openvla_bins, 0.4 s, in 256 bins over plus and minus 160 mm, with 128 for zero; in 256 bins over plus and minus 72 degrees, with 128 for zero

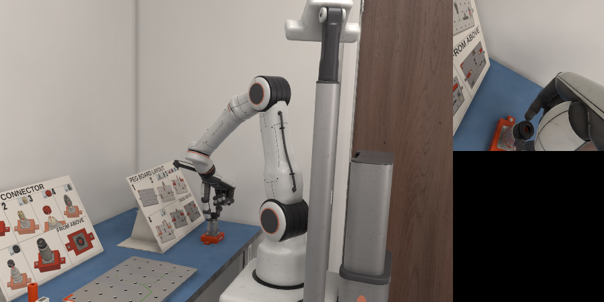R -51 246 1735, -3 99 15, 54 -11 83, 23, tips 21 35 176, 22 98 178, 9 61 103, -14 58 92, -30 56 84. Base. Camera 614, 3 -99 -15

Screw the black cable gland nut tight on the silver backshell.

128 128 128 130 88 121 42 128 128 128 128 128 128 128 129 129 128 127 129 128 128 128 128 128 128
